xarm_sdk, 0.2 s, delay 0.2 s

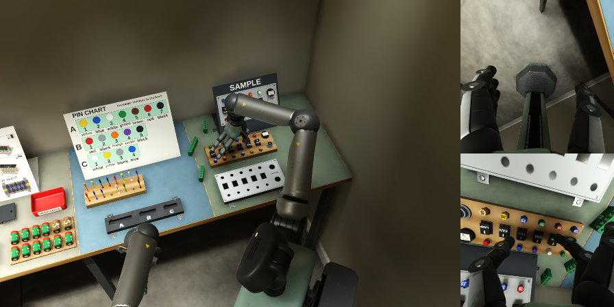R 412 -608 945, 1 3 -100, 54 84 3, 67, tips 0 -48 145, 23 102 129, 0 36 146, -23 102 129. L 484 21 947, 0 0 -100, 0 -100 0, 126, tips 0 76 145, 23 -74 147, 0 -74 147, -23 -74 147. Base. Camera 7 427 2385, 23 -55 -80, -92 -38 0
right.set_servo_cartesian([412.5, -607.7, 944.8, 178.3, -0.2, 147.4])
right.set_gripper_position(448)
right.move_thumb(0.0, -48.4, 145.3)
right.move_index(23.0, 102.3, 129.3)
right.move_middle(0.0, 35.8, 146.5)
right.move_ring(-23.0, 102.3, 129.3)
left.set_servo_cartesian([484.1, 21.1, 946.9, -179.9, 0.2, 0.0])
left.set_gripper_position(850)
left.move_thumb(0.0, 75.7, 144.9)
left.move_index(23.0, -74.0, 146.6)
left.move_middle(0.0, -74.0, 146.6)
left.move_ring(-23.0, -74.0, 146.6)
base.move(0.0, 0.0, 0.0)

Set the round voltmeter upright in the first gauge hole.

right.set_servo_cartesian([385.1, -671.1, 935.9, 177.9, -0.1, 132.4])
right.set_gripper_position(320)
right.move_thumb(0.0, -34.5, 145.3)
right.move_index(23.0, 102.3, 129.4)
right.move_middle(0.0, 29.8, 146.5)
right.move_ring(-23.0, 102.3, 129.4)
left.set_servo_cartesian([484.2, 21.2, 946.7, -180.0, 0.1, 0.0])
base.move(-0.1, 0.1, 0.0)
